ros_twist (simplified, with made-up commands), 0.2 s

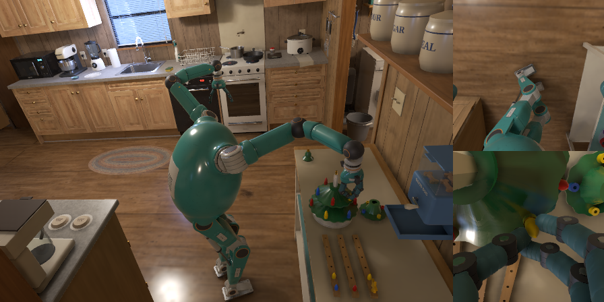R 456 -513 160, 10 3 -99, 98 -15 9, 0, tips 0 -6 144, 12 14 147, -12 -2 143. L 237 525 270, 0 0 -100, 89 -46 0, 126, tips 0 75 145, 12 -74 147, -12 -74 147. Base. Camera -233 -1244 1000, 22 82 -53, 94 -32 -12

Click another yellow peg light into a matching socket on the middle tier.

right_twist: {linear: {x: -0.001, y: 0.001, z: 0.024}, angular: {x: 0.00, y: 0.00, z: 0.00}}
right_gripper: {position: 0.000}
right_thumb: {thumb_x: 0.000, thumb_y: -0.091, thumb_z: 0.046}
right_index: {index_x: 0.000, index_y: 0.100, index_z: 0.036}
right_middle: {middle_x: 0.000, middle_y: 0.040, middle_z: 0.020}
left_twist: {linear: {x: 0.000, y: 0.000, z: 0.000}, angular: {x: 0.00, y: 0.00, z: 0.00}}
left_gripper: {position: 0.126}
left_thumb: {thumb_x: 0.000, thumb_y: 0.000, thumb_z: 0.000}
left_index: {index_x: 0.000, index_y: 0.000, index_z: 0.000}
left_middle: {middle_x: 0.000, middle_y: 0.000, middle_z: 0.000}
cmd_vel: {linear: {x: 0.000, y: 0.000}, angular: {z: 0.00}}
